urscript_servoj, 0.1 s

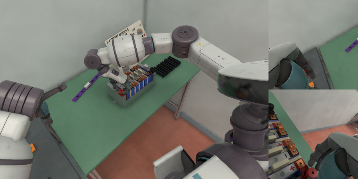R joints 122 1 -102 70 113 -114 -156, 681 109 156, 0 0 -100, -69 -72 0, 25, tips 21 35 153, 34 80 154, 9 81 154. L joints 152 94 -101 130 73 -88 55, 541 479 348, 1 0 -100, -93 -36 0, 11, tips 22 -36 153, 23 -81 155, 9 -54 93. Torso joints 437. Base. Camera 101 331 850, 58 -32 -75, -50 -87 -2
servoj([2.1296, 0.0162, -1.7873, 1.2267, 1.9735, -1.9940, -2.7302]) # right
rq_move(201) # right
set_thumb([0.021, 0.035, 0.153]) # right
set_index([0.034, 0.080, 0.154]) # right
set_middle([0.009, 0.081, 0.154]) # right
servoj([2.6490, 1.6367, -1.7586, 2.2679, 1.2695, -1.5414, 0.9549]) # left
rq_move(231) # left
set_thumb([0.022, -0.036, 0.153]) # left
set_index([0.023, -0.081, 0.155]) # left
set_middle([0.009, -0.054, 0.093]) # left
set_torso([0.437])
set_base([0.000, 0.000, 0.0000])

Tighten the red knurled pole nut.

servoj([2.1307, 0.0162, -1.7945, 1.2236, 1.9861, -1.9851, -2.7185]) # right
rq_move(214) # right
set_thumb([0.021, 0.038, 0.153]) # right
set_index([0.034, 0.076, 0.154]) # right
set_middle([0.009, 0.077, 0.154]) # right
servoj([2.6481, 1.6355, -1.7595, 2.2678, 1.2688, -1.5409, 0.9560]) # left
rq_move(230) # left
set_thumb([0.022, -0.036, 0.154]) # left
set_index([0.023, -0.080, 0.155]) # left
set_base([0.000, 0.000, 0.0001])
